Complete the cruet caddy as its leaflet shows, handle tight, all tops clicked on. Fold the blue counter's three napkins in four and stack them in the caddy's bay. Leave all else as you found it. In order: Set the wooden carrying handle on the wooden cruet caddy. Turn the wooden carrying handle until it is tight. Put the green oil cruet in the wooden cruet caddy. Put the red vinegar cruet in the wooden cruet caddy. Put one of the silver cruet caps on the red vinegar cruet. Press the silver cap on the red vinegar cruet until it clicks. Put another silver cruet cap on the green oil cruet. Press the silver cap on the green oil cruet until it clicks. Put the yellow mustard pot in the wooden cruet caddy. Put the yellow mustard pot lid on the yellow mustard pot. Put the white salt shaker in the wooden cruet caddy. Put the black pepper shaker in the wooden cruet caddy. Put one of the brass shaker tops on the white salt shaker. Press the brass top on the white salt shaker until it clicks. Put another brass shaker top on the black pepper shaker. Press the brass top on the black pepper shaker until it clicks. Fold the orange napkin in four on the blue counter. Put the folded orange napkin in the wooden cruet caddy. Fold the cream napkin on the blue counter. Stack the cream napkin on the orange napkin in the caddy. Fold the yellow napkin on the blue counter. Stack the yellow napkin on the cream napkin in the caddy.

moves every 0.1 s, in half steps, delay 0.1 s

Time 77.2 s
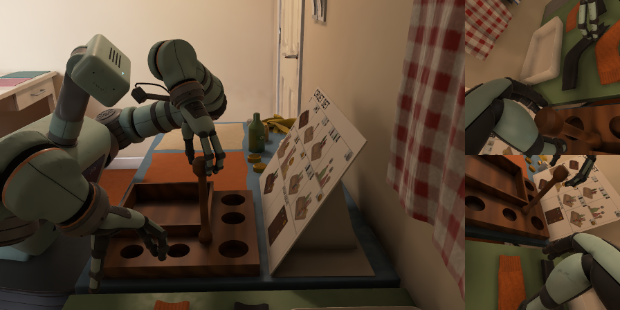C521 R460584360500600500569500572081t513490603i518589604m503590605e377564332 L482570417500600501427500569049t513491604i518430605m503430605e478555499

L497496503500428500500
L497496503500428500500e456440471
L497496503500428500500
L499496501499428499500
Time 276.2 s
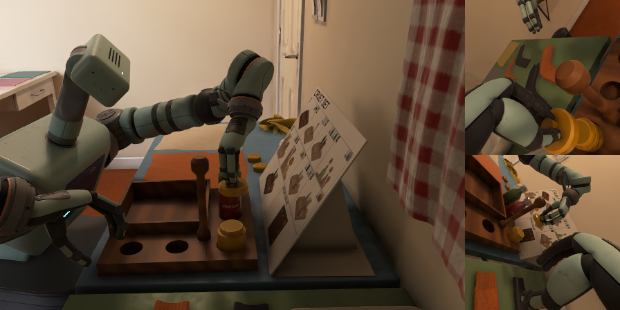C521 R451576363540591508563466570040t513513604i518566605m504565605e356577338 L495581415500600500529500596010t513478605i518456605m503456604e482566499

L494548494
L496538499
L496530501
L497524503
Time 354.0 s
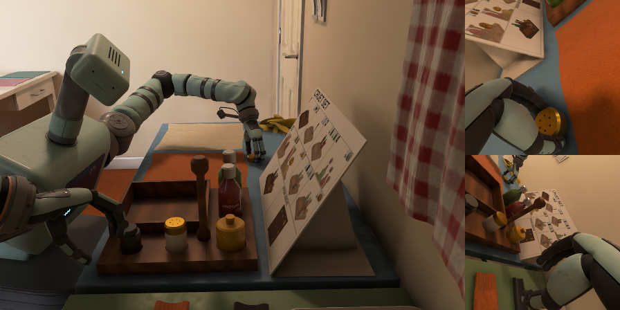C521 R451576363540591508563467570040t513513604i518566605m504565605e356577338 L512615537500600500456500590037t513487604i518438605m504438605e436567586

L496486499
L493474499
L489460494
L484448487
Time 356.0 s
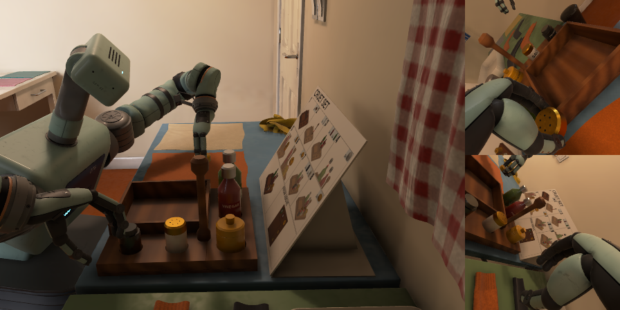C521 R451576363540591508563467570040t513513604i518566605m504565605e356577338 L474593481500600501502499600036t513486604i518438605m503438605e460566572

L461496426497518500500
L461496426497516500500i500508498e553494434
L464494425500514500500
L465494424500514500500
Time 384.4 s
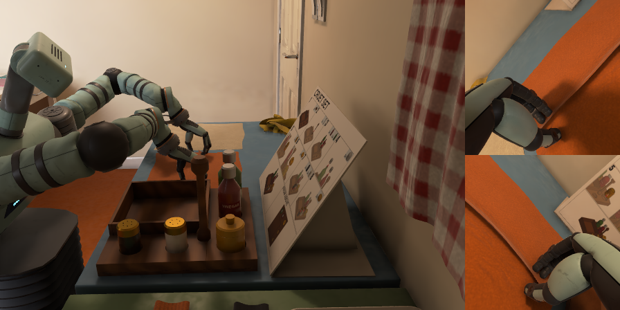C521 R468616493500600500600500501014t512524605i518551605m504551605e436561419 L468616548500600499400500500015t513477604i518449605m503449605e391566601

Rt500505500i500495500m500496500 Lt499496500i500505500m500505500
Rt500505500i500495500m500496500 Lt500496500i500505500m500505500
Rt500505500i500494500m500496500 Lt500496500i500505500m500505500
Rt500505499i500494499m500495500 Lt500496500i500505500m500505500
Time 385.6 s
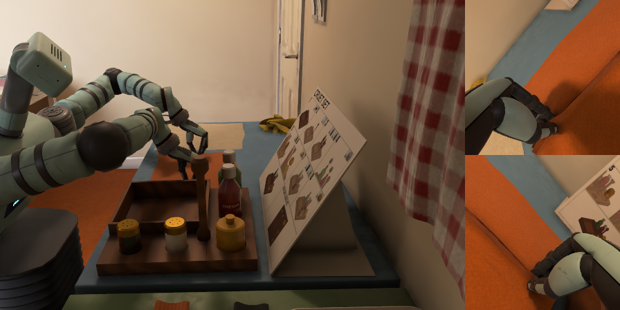C521 R467616493500600500600500501000t512530605i517541605m503543606e436561419 L467616548500600499400500500000t513469605i518458605m504461605e391566601

hold
hold
Lt502477490
hold
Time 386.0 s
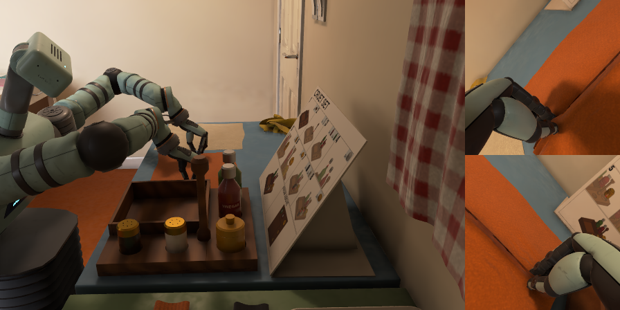C521 R468616493500600500600500501000t513531605i519541605m502543606e436561419 L467616548500600499400500500000t514469605i519459605m503462605e391566601

hold
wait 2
R500492497 L499492499
R499480496 L499480499
R497466497 L499466499
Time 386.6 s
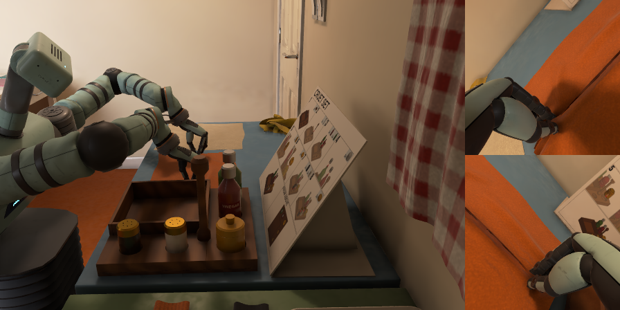C521 R468615493500600500600500501000t513532605i519541605m502541605e436560418 L468615548500600499400500500000t514469605i519459605m503462605e391565601

R493458499500500500500 L493456499
R490454499 L490452499
R489450497500500503500 L490452499501500501500
R486450497 L486450497501500504500
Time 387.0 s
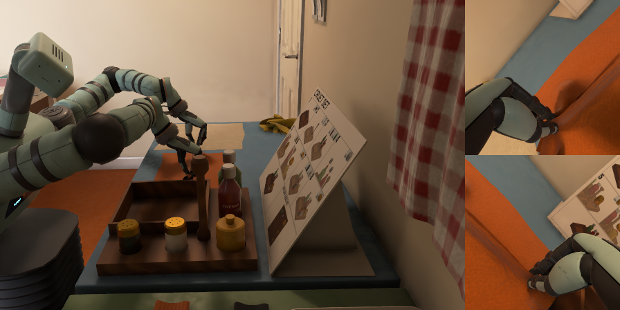C521 R467606493500600500600500501000t513532605i519541605m502541605e434554418 L466606548500600499400500500000t514469605i519459605m503462605e389563601

R483448497500500503500 L482448499
R479446496500500503500 L479444499500500503500
R475444497500500503500 L476442499500500506500
R475444497500500506500 L476444499
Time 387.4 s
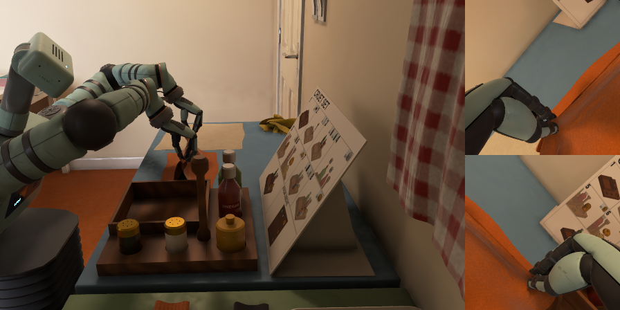C521 R463595493497600500600503501000t513532605i519541605m502541605e430547417 L463595548497600500400497500000t514469605i519459605m503462605e388561600

R477446497500500506500e489480503 L476446499501500504500
R477446497500500506500e489482503 L476446499500500506500
R477446497e487480504 L476446499
R477452497500500503500 L479452499501500504500
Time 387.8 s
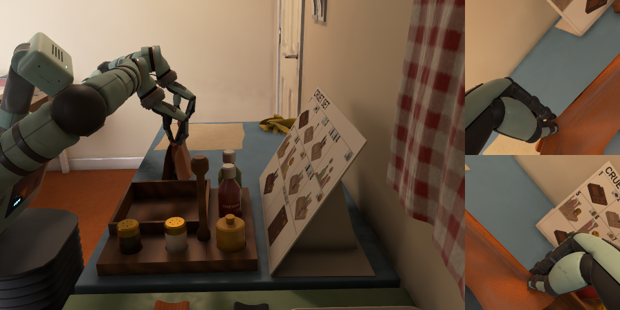C521 R458583493493600500600507501000t513532605i519541605m502541605e427541418 L457583548494600499400494500000t514469605i519459605m503462605e387559600

R480458497500500503500 L482458499
R486470497 L487470499500500503500
R491480497 L492480500
L496488499
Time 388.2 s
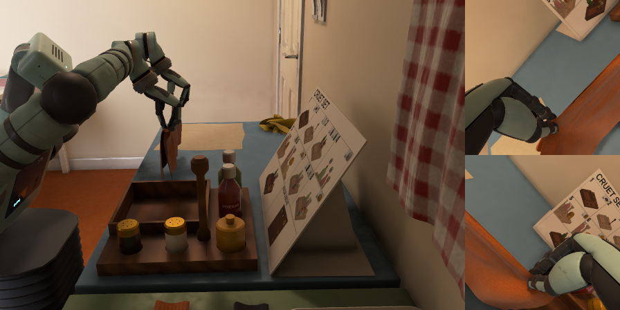C521 R454576493492600500600508501000t513532605i519541605m502541605e424537418 L454576548492600500400492500000t514469605i519459605m503462605e387557599

R497494497
hold
hold
hold
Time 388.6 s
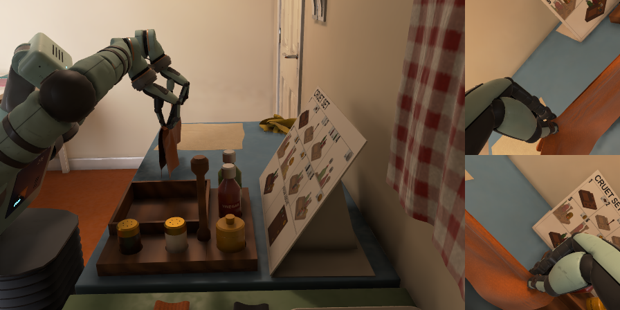C521 R454575493492600500600508501000t513532605i519541605m502541605e424537418 L454575548491600500400491500000t514469605i519459605m503462605e387557599

hold
hold
hold
hold
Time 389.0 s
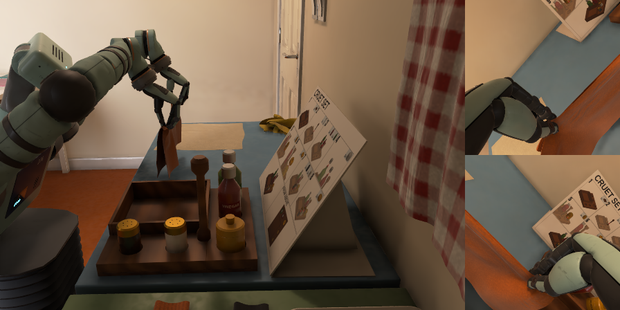C521 R454575493492600500600508501000t513532605i519541605m502541605e424537418 L454575548491600500400491500000t514469605i519459605m503462605e387557599

hold
hold
hold
hold
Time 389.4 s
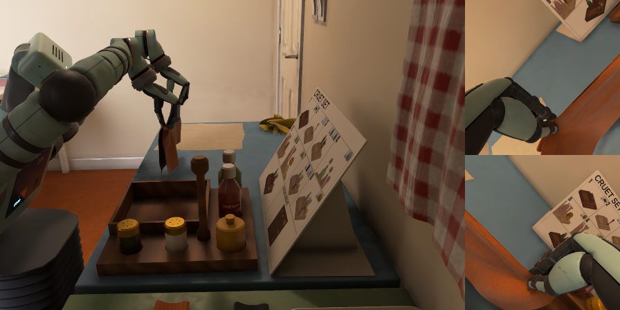C521 R454575493492600500600508501000t513532605i519541605m502541605e424537418 L454575548491600500400491500000t514469605i519459605m503462605e387557599

hold
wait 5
R503508497500500503500 L501506499501500501500
R506520497 L506518500500500503500
R511530497500500503500 L511530500500500503500
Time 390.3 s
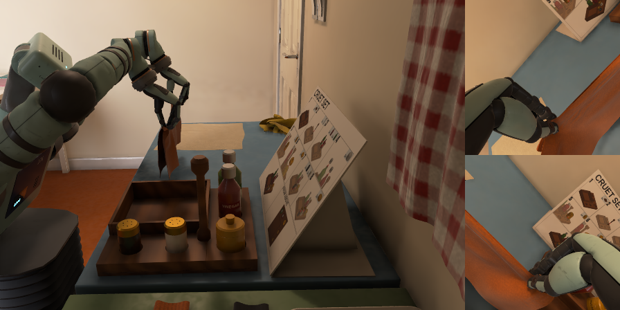C521 R455577493490600500600510501000t513532605i519541605m502541605e425538418 L454577548491600500400491500000t514469605i519459605m503462605e388557599

R517536497500500506500 L516534498501500504500
R520536497 L520534497500500506500
R524534495500500503500 L524532498e518502493
R527532495500500506500 L525530500500500503500e518502493
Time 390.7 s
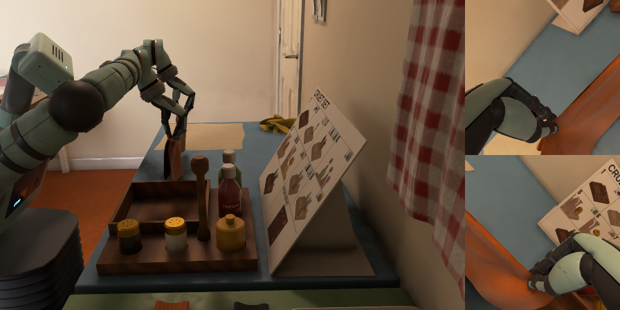C521 R459585493488599500599512501000t513532605i519541605m502541605e428544418 L459585548487599500401487500000t514469605i519459605m503462605e390559598

R528530497 L527528498500500503500
R531528497500500503500 L530528498501500504500
R531528497501500504500 L531526500501500504500
R530528498501500504500 L530528498500500503500
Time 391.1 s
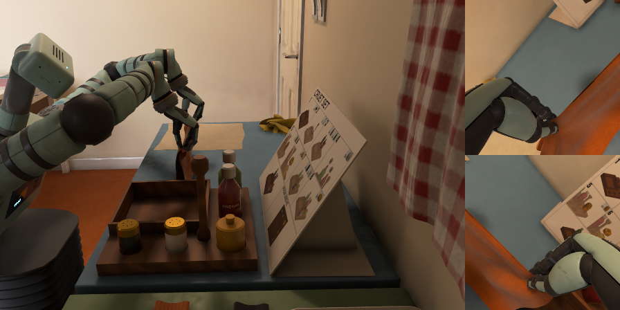C521 R466592493484599500599516501000t513532605i519541605m502541605e432550419 L465592548483599500401483500000t514469605i519459605m503462605e395560597

R528528497500500503500 L530528498500500503500
R530528495500500503500 L531526500500500503500
R531530497499500504500 L530526498500500503500
R531530497499500504500 L530528498500500503500
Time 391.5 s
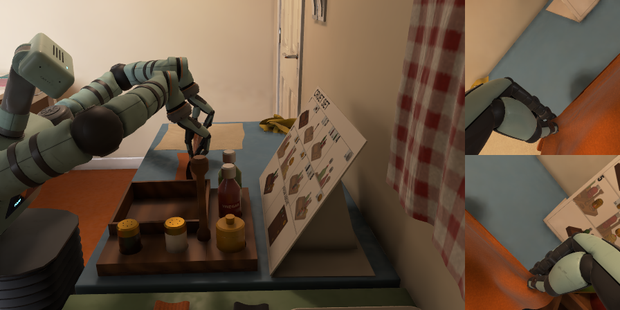C521 R473599493480598500598520501000t513532605i519541605m502541605e434556421 L472599548480598500402480500000t514469605i519459605m503462605e401562594

R528528497500500503500 L530528498500500503500
R528526497501500504500 L528526500500500503500
R528524497 L528524500500500503500
R528522497501500501500 L530520498500500503500
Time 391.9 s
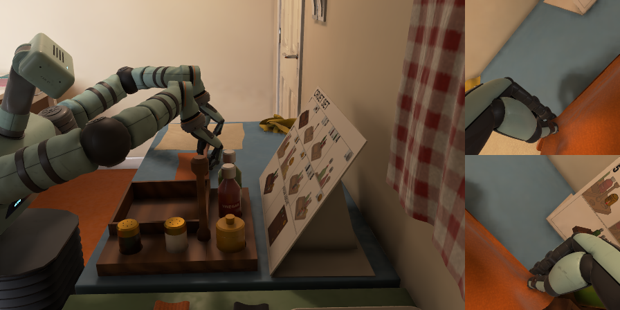C521 R479605493477597500597523501000t513532605i519541605m502541605e436562424 L479605548477597500403477500000t514469605i519459605m503462605e406564592

R528520497500500503500 L527518498500500503500
R525516497 L525516500
R524514498 L525514500501500501500
R524512498501500501500 L524512498
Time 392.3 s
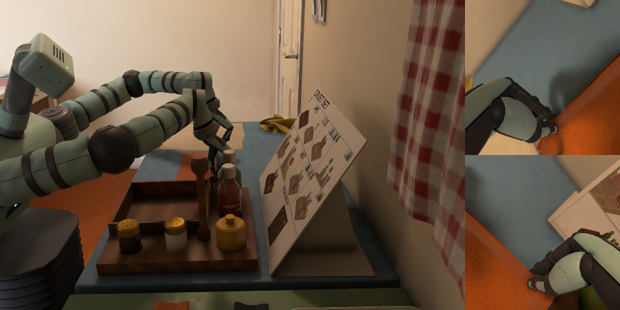C521 R486610493475597499597525501000t513532605i519541605m502541605e437566427 L486610548475597499403475500000t514469605i519459605m503462605e411567588

R523510497 L521510498
R518508496 L518508498500500500500
R513506496500500500500 L514504500
R506502497 L507500499
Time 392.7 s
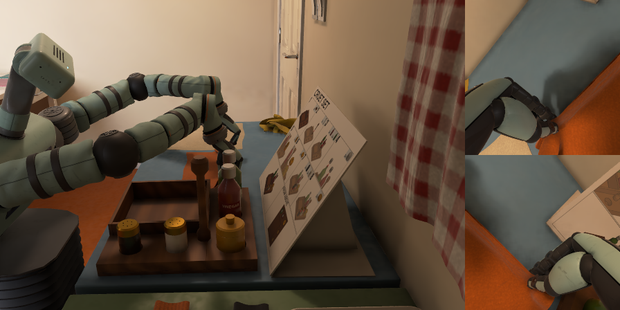C521 R491613493474597500597526501000t513532605i519541605m502541605e437569430 L491613548474597500403474500000t514469605i519459605m503462605e415568586

R500498497
hold
hold
Rt502521492i497487494m501497498 Lt501480492i497513494m501504497
Rt501507497i499500499m501506500 Lt500493497i499500499m500493500
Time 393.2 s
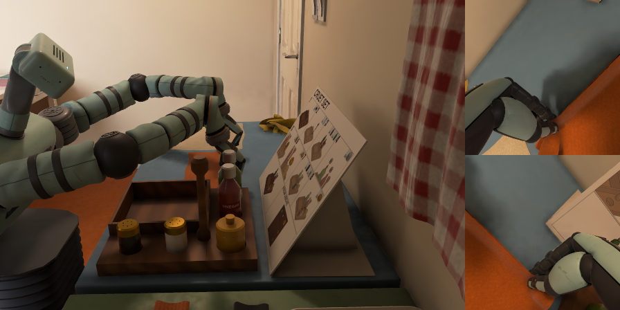C521 R492613493474597500597526501000t513532605i519541605m502541605e437569430 L492613548474597500403474500000t514469605i519458605m503462605e415568585

Rt500492499i499514501m500516501 Lt499508499i500485501m500482500
Rt500485499i499519500m501516500 Lt499513500i499481501m500482501
Rt500482500i499519499m501517500 Lt499517500i499481499m501482500
Rt500489500i499510499m501509500 Lt499510500i499491499m501491500
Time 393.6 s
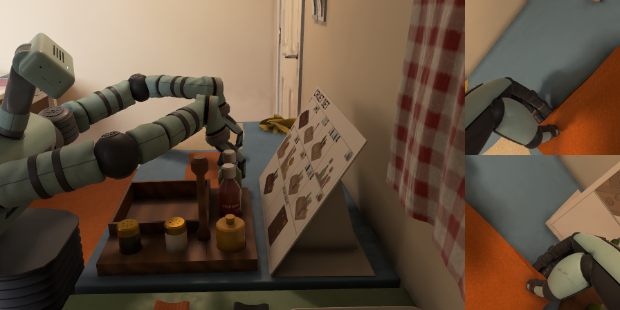C521 R492613492474597500597526501023t513522604i518558606m503557605e437569430 L492613548474597500403474500023t513479604i518442606m502444605e415568586

Rt500496500m500504500 Lt500504500
Ri500499500
Li500501500
Lt500499500
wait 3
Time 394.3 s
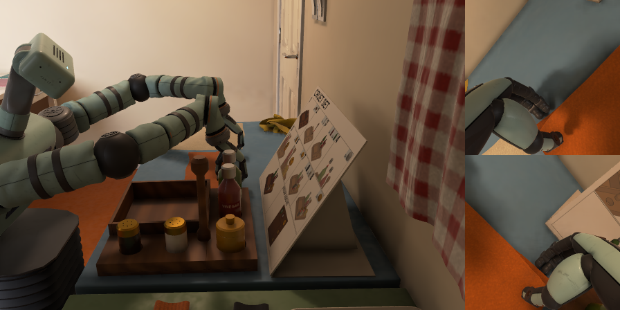C521 R492613493474597500597526501031t513517604i518560605m503561605e437569430 L492613548474597500403474500030t513482604i518440605m503440605e415568586

L497496497
L497496494
R496496496
hold
R497496497
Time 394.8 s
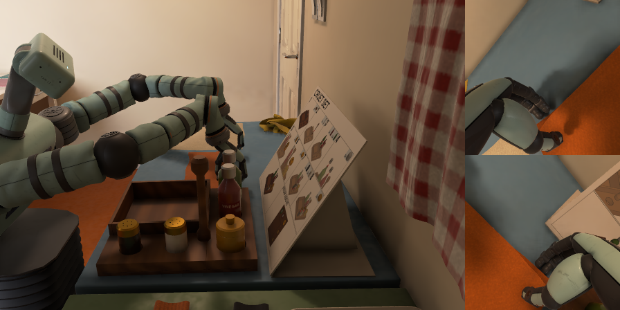C521 R492613492474597500597526501031t513517604i518560605m503561605e437569430 L492613548474597500403474500030t513482604i518440605m503440605e415568585

hold
L497494497
R497488497500500497500 L497486497500500497500
R497478497501500493500 L499478499500500494500
R496468499500500489500 L499468499500502489500
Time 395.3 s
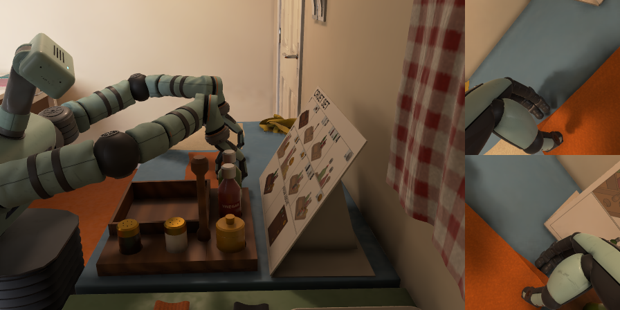C521 R492611492476597500597524501031t513517604i518560605m503561605e437568429 L492611548476597500403476500030t513482604i518440605m503440605e415568586

R494462500500496486500 L497460497500504486500
R490462502501492487500 L494462494500508486500e489486506
R484468502501488487500 L493468493498512487500e493492504
R482474502501484487500 L494472492498516487500
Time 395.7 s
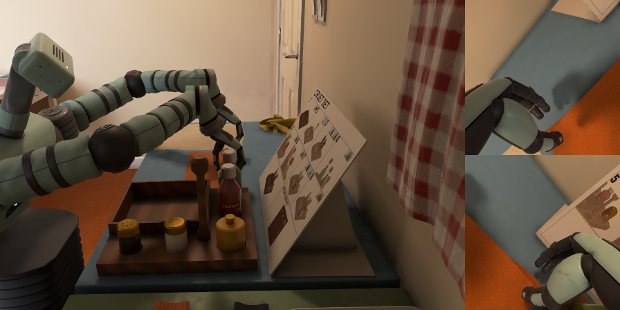C521 R490604493487599499599513506031t513517604i518560605m503561605e436564426 L491604547487599500401487506030t513482604i518440605m503440605e411565588

R482478504503482489500 L493476493498516487500
R482476504503484489500 L493478493498516490500
R480478503501484490500 L491478492498516490500
R483480503500486492500 L493480493498514490500
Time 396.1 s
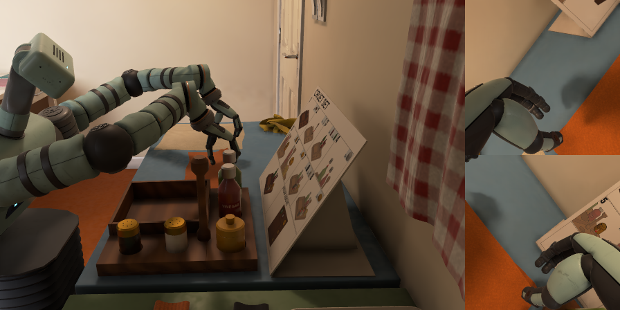C521 R487600494495600499598505519031t513517604i518560605m503561605e436562421 L491600546495600500402495518030t513482604i518440605m503440605e408565591

R487484502501490493500 L494482494499512493500
R490488502501492496500 L494488497500508494500
R492490500501494496500 L496490496500506497500
hold
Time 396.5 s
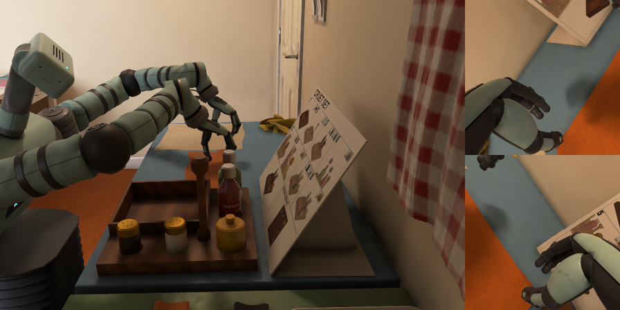C521 R485598495500600500597500526031t513517604i518560605m503561605e436562419 L490598545500600500403500525030t513482604i518440605m503440605e406565592

hold
hold
Re499496504
Re492474506
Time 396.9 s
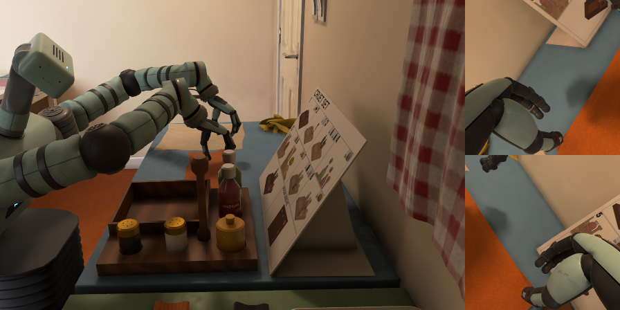C521 R485598495500600500597500526031t513517604i518560605m503561605e436561419 L490597545499600500403499525030t513482604i518440605m503440605e407565592

Re485456507
Re482456510 Le507506496
Re482458516
Re486470514
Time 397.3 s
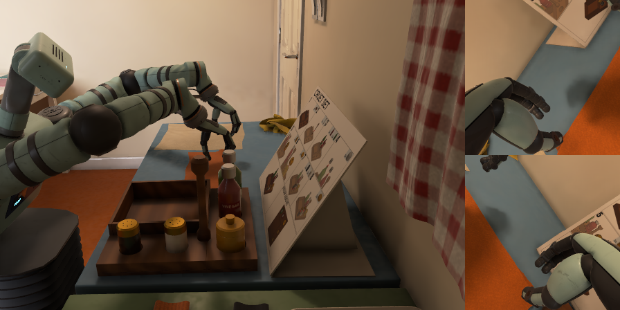C521 R485598495500600500597500526031t513517604i518560605m503561605e432550420 L490597545499600500403500525030t513482604i518440605m503440605e407566592

hold
hold
R494498500500496500500t500498500i500502500m500502500 L497498494501504499500t500502500i500498500m500498500
R492498503500490500500i500503500 L497498492500510497500t500503500i500497500m500497500
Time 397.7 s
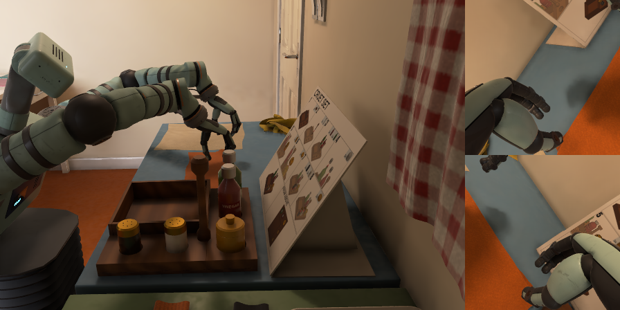C521 R485598495500600500596500527031t513517604i518561605m503561605e431548420 L490598545500600500404500527030t513482604i518439605m503439605e407566592

R490498507500484500500 L497498489499516499500m500497500
R486500511500478500500 L497498486500520500500
R483502514500474500500 L496500482500526500500
R482502516500470500500 L496502479500532500500
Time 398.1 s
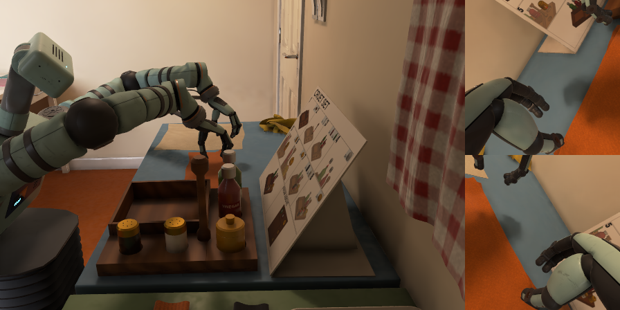C521 R482598498500600500591500542035t513516604i518563605m503563605e432550419 L490598542500600500409500541036t513485604i518437605m503436605e408567592

R482502519501468501500 L497502477500532500500
R482502519501466501500 L497502477500532500500
R479502519500466500500 L495502476500534500500
R479502519501466499500 L495502476500534500500e520508486
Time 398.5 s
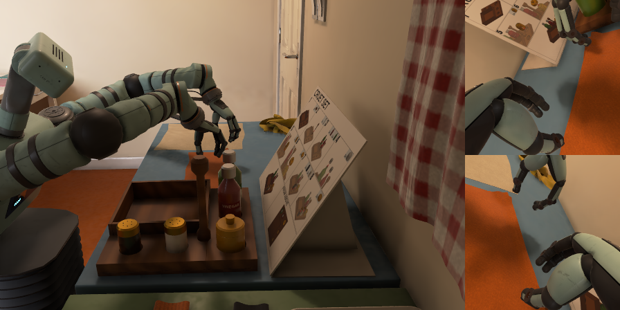C521 R479600503500600499577500564035t513516604i518563605m503563605e434555418 L490599537500600500423500563036t513485604i518437605m503436605e411570590

R479502519501468499500e509522503 L497502477500532500500
R480504517500468500500 L497502477500532500500
R482502519501466501500 L497500477500532500500
R482502519501466501500 L497502477500532500500
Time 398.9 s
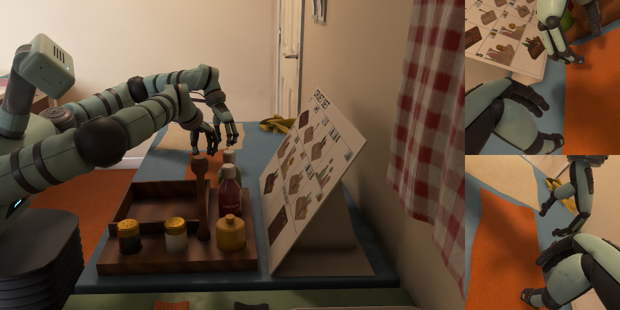C521 R475601507500600500558500581035t513516604i518563605m503563605e436560418 L489601533500600500441500581036t513485604i518437605m503436605e414571587

R479502519500468500500 L495502476500534500500
R479502519500468500500 L494502477500534500500
R479502519500466500500 L497502477500532500500
R480504517500466500500 L497502477500532500500
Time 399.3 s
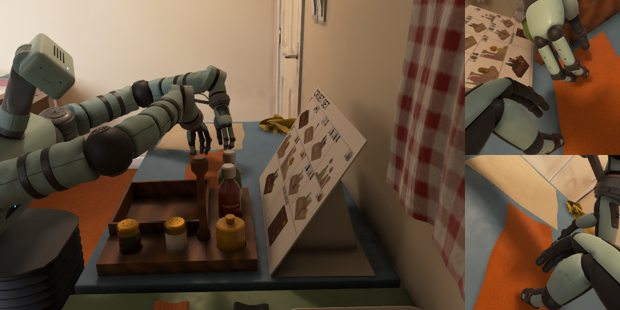C521 R471602512500600500535500593035t513516604i518563605m503563605e437565421 L489602528500600500463500593036t513485604i518437605m503436605e419574583

R482504519501468501500 L497502477500532500500
R482504519500468500500 L497502477500532500500
R482506519500470500500 L496506479500530500500
R483512517500474500500 L494512480500526500500
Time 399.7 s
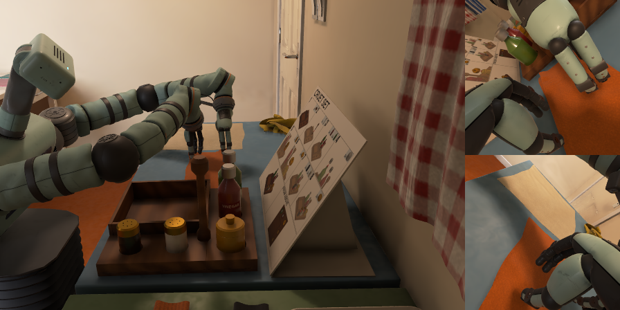C521 R467604516500600500512500599035t513516604i518563605m503563605e438570427 L489603523500600500487500599036t513485604i518437605m503436605e424576577

R489526514500480500500 L496526484501520499500
R493536513500488500500 L498536487501514499500
R496536510500494500500 L498534490500508500500
R497528506501496499500 L497528494500504500500e506512491
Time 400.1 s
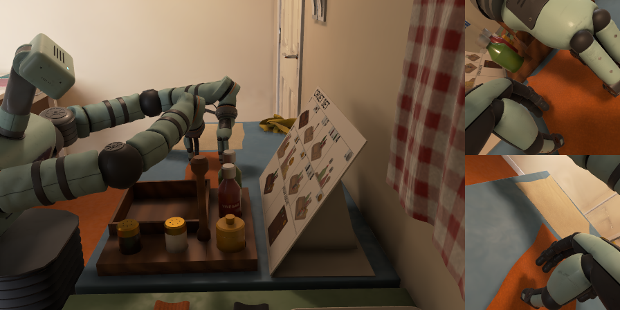C521 R466611520500600499501501600035t513516604i518563605m503563605e438576431 L489611521500600500499500600036t513485604i518437605m503436605e427580574

R496518501 L496520496
R496512499 L497512497
R497512497 L496512499
R499508499 L499508499
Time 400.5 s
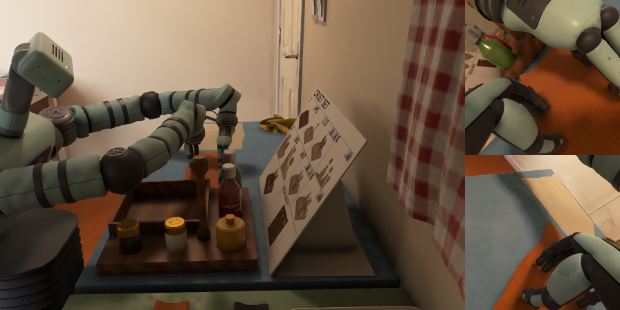C521 R466615520500600500500500600035t513516604i518563605m503563605e438579431 L489615520500600500500500600036t513485604i518437605m503436605e426582575

R499502499 L499502499
R497498497
hold
hold
R499500499t500499500 L499498499
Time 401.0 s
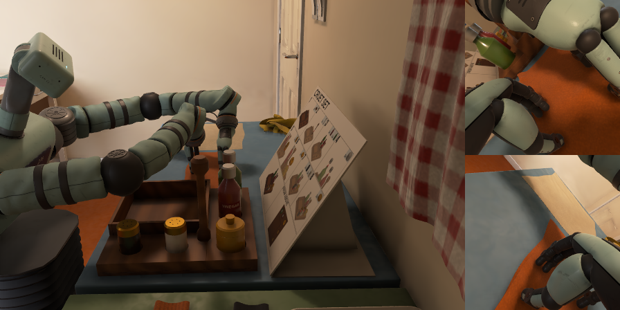C521 R466616520500600500500500600035t513516604i518563605m503563605e438579431 L489616520500600500500500600036t513485604i518437605m503437605e426582575

L499500499
R497500497t500499501
hold
Ri499501501
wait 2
Rt500504500i500497500m500497500 Lt500497500i500503500m500503500
Rt500506500i501494500m500496501 Lt500495500i500505500m500504500
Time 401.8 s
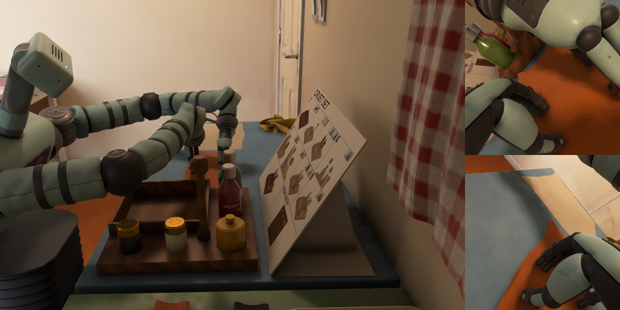C521 R466616520500600500500500600034t512516605i517563606m503563605e438579431 L489616520500600500500500600035t513485604i518437605m503437605e426582575

Ri501493500 Lm500504500
Rt500506499i500493499m500495500 Lt500496500i500505500m500504500
Rt500506500i500493500m500494500 Lt500496500i500505500m500504500
Ri500494500m500494500 Lm500504500
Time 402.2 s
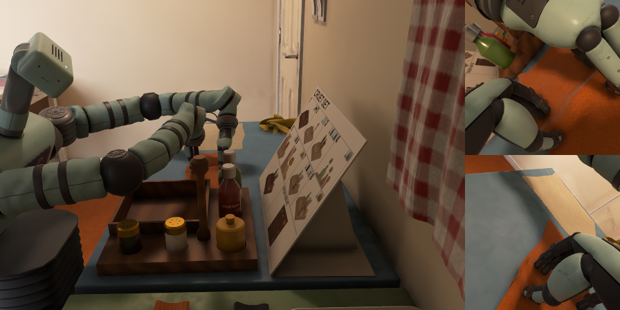C521 R466616520500600500500500600022t512521605i518556605m503557605e438579431 L489616520500600500500500600025t513480604i518443605m503442605e426582575

Rt501505500i500495500m500495500 Lt500496500i500505500m500504500
Rt501506500i500493500m500494500 Lt500496500i500505500m500504500
Rt501507500i500493500m500494500 Lt500496500i500505500m500504500
Ri500493500m500494500 Lt499496500i500505500m500504500
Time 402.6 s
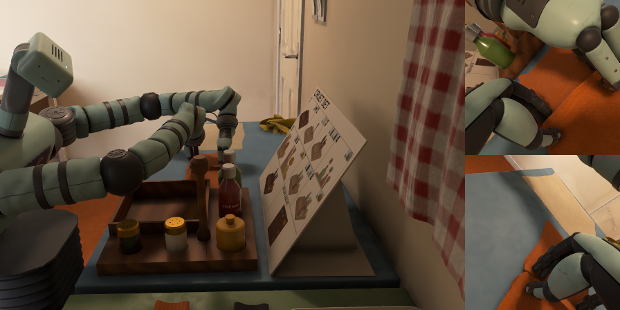C521 R466616520500600500500500600011t513527605i518549606m503550606e438579431 L489616520500600500500500600017t513476604i518448605m503447605e426582575

Rt500507499i500493499m500494499 Lt499496500i500505500m500504500
Rt500507499i500493498m500494499 Lt499496500i500506500m500504500
Rt500507499i500493498m500494499 Lt500496500i500506500m500504500
R499502499m500495500 L497500500t500496500i500506499m500504500
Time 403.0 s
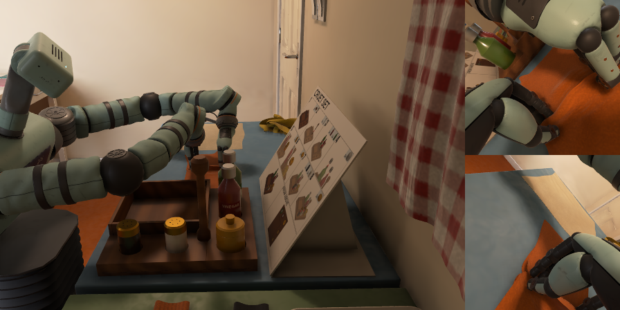C521 R466616520500600500500500600001t512530605i518543605m503545606e438579431 L489616520500600500500500600008t513473605i518453606m503451605e426582575

Rt501502499m500494500 Lt500495500i500507499m500504500
Rm500494499 Lt500494500i500507498m500505500
Rt501510497m500497498 Lt499494499m500505500
Rt502519494i499493497m501496497 Lt499498499i499505498m500505500
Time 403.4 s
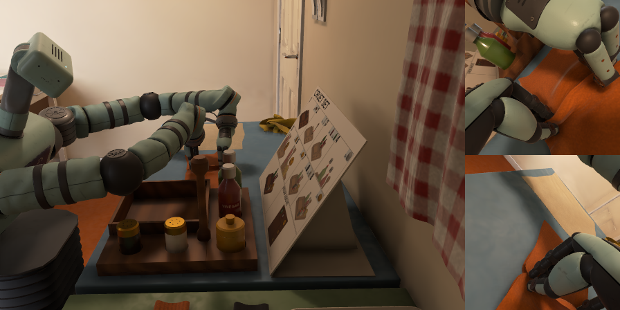C521 R466616520500600500500500600000t512529605i518540605m503541606e438579431 L488616520500600500500500600002t513471605i519457606m503456605e426582575

Rt503526490i498489495m501494496 Li499501500m500505500
Rt504525490i498488494m501493496 Lm500505500
Lt500492498i499503499m500501499
Rt503521491m500491495 Lt500484495i499509496m500503497
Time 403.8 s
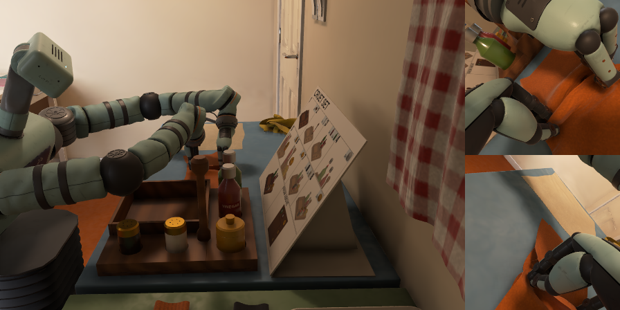C521 R466616520500600500500500600000t512535604i518536603m504543606e438579431 L488616520500600500500500600001t514472605i518457606m503459606e426582575

Lt501477491i499514494m501505496
Lt501477491m501506497
Li499515493
Rm503491496 Lt502478491
